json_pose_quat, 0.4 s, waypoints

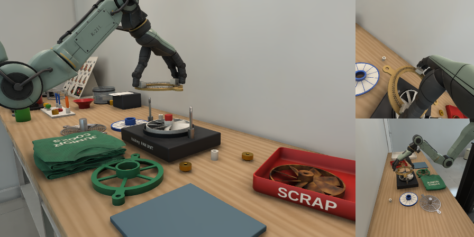R 683 -99 185, 1 0 -100, 98 -18 0, 115, tips 20 -26 140, 28 139 141, 6 138 143, -16 130 143. Base. Camera 81 -676 269, 75 62 -24, 63 -77 -2
{"arm": {"position": [0.683, -0.099, 0.185], "rotation": [0.001, 0.768, 0.640, 0.002], "gripper": 0.115, "thumb": [0.020, -0.026, 0.140], "index": [0.028, 0.139, 0.141], "middle": [0.006, 0.138, 0.143], "ring": [-0.016, 0.130, 0.143]}, "base": [0.000, 0.000, 0.000]}

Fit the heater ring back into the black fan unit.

{"arm": {"position": [0.651, -0.165, 0.171], "rotation": [0.001, 0.769, 0.639, 0.000], "thumb": [0.017, -0.014, 0.144], "index": [0.026, 0.125, 0.147], "middle": [0.006, 0.128, 0.146], "ring": [-0.016, 0.131, 0.143]}}
